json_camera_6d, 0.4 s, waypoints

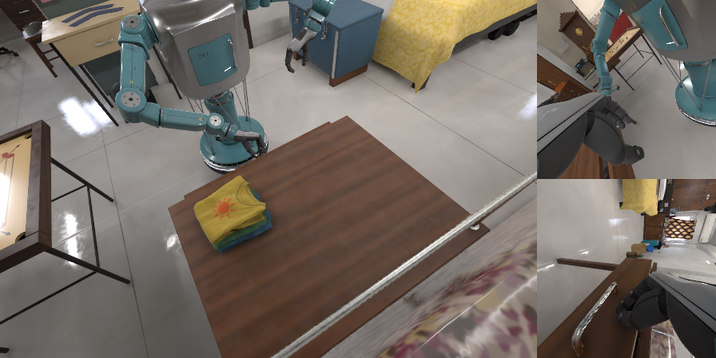R -32 -89 1013, 46 87 15, 85 -49 21, 0, tips 15 41 124, 22 51 126, 5 46 122. L 119 -463 1014, 12 58 81, 85 -48 21, 46, tips 15 -17 125, 21 -77 126, 4 -77 125. Base. Camera 1430, -12 -58 -81
{"right": {"position": [-0.032, -0.089, 1.013], "rotation": [-0.254, -0.027, 0.967, 0.848, -0.486, 0.209], "gripper": 0.000, "thumb": [0.015, 0.041, 0.124], "index": [0.022, 0.051, 0.126], "middle": [0.005, 0.046, 0.122]}, "left": {"position": [0.119, -0.463, 1.014], "rotation": [-0.507, -0.664, 0.550, 0.853, -0.478, 0.210], "gripper": 0.046, "thumb": [0.015, -0.017, 0.125], "index": [0.021, -0.077, 0.126], "middle": [0.004, -0.077, 0.125]}, "base": [0.000, 0.000, 0.000]}

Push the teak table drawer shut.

{"right": {"position": [-0.021, -0.069, 0.994], "rotation": [-0.253, -0.023, 0.967, 0.854, -0.475, 0.212], "gripper": 0.000, "thumb": [0.016, 0.044, 0.123], "index": [0.020, 0.048, 0.125], "middle": [0.004, 0.049, 0.125]}, "left": {"position": [0.119, -0.463, 1.014], "rotation": [-0.507, -0.665, 0.548, 0.853, -0.478, 0.209], "gripper": 0.046, "thumb": [0.015, -0.016, 0.125], "index": [0.021, -0.077, 0.126], "middle": [0.004, -0.078, 0.125]}, "base": [0.000, 0.000, 0.000]}
